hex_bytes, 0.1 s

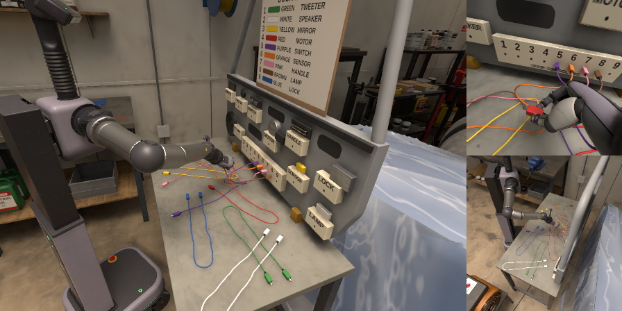R -25 571 948, -15 79 59, 99 11 11, 4, tips 12 26 104, 14 47 105, 6 38 53, -9 36 47. Base. Camera 673, 1 48 88, 100 -3 0

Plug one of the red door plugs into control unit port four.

8137F57F07978178B1FFF800800800800800800800800800800800800800800800
